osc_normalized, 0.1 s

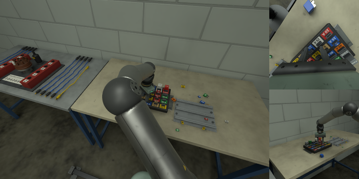R 530 261 82, -2 3 -100, 66 75 1, 40. Base. Camera 10 173 688, 67 20 -71, 28 -96 0

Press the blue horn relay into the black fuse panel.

[-0.053, 0.054, -0.006, -0.036, -0.088, 0.295, 0.28, 0.000, 0.000, 0.000]
